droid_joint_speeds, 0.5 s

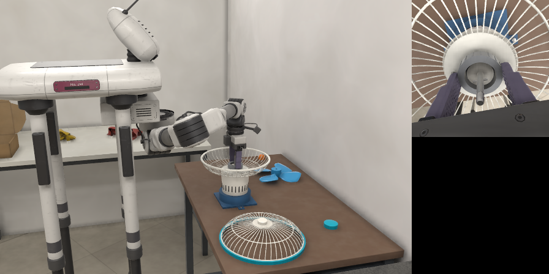R joints 86 108 -72 138 -65 87 53, 533 -58 159, 0 0 -100, 3 -100 0, 56. Torso joints 630. Base. Camera 56 -1466 710, 24 93 -29, 97 -25 -1

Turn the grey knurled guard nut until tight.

[0.02, 0.02, -0.01, 0.00, 0.01, -0.03, 1.34, 0.40, 0.000, 0.000, 0.000, 0.000]
